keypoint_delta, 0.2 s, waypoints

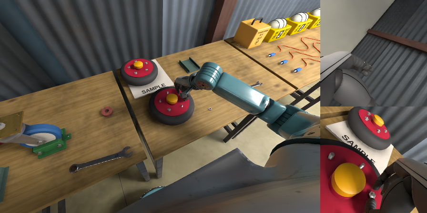R 97 481 416, 0 100 -1, -41 1 91, 10, tips 16 29 106, 18 64 108, 6 44 70. L -552 -96 72, -34 -2 94, 90 26 34, 96, tips 15 12 123, 21 -106 124, 4 -106 125. Base. Head -25 54. Camera 535, 0 81 59, 100 0 0

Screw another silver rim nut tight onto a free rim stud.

R500480500498500504502500496t501500501i501500501m500499504 L500501500501500500501500500 B500499500 E502500
